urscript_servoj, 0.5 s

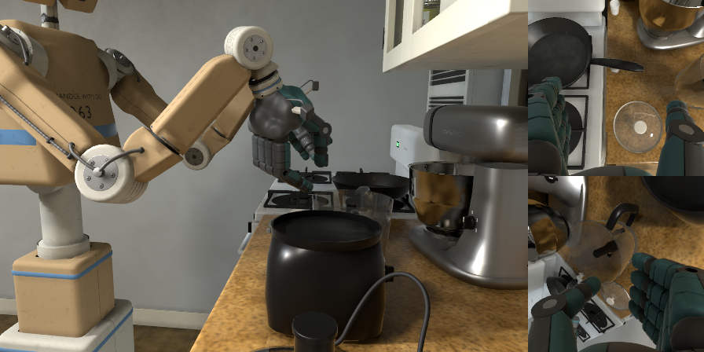R joints 46 15 96 -143 108 -8, 649 -126 212, 38 37 -85, -71 -47 -52, 46, tips 0 -38 181, 43 34 183, 14 34 183, -14 34 183, -43 34 183. L joints 40 15 106 12 -108 104, 659 232 210, 58 0 -82, 0 -100 0, 156, tips 0 97 180, 43 -93 183, 14 -93 183, -14 -93 183, -43 -93 183. Torso joints 604. Camera 684 -970 346, -14 97 -18, 99 14 0
servoj([0.7992, 0.2613, 1.6679, -2.4993, 1.8837, -0.1351]) # right
rq_move(180) # right
set_thumb([0.000, -0.038, 0.181]) # right
set_index([0.043, 0.034, 0.183]) # right
set_middle([0.014, 0.034, 0.183]) # right
set_ring([-0.014, 0.034, 0.183]) # right
set_little([-0.043, 0.034, 0.183]) # right
servoj([0.6949, 0.2635, 1.8431, 0.2146, -1.8799, 1.8229]) # left
rq_move(0) # left
set_thumb([0.000, 0.097, 0.180]) # left
set_index([0.043, -0.093, 0.183]) # left
set_middle([0.014, -0.093, 0.183]) # left
set_ring([-0.014, -0.093, 0.183]) # left
set_little([-0.043, -0.093, 0.183]) # left
set_torso([0.604])

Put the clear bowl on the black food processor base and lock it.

servoj([0.8084, 0.2204, 1.6120, -2.5788, 1.8325, -0.2763]) # right
rq_move(179) # right
set_index([0.043, 0.035, 0.183]) # right
set_middle([0.014, 0.035, 0.183]) # right
set_ring([-0.014, 0.035, 0.183]) # right
set_little([-0.043, 0.035, 0.183]) # right
servoj([0.6951, 0.2656, 1.8427, 0.2197, -1.8797, 1.8247]) # left
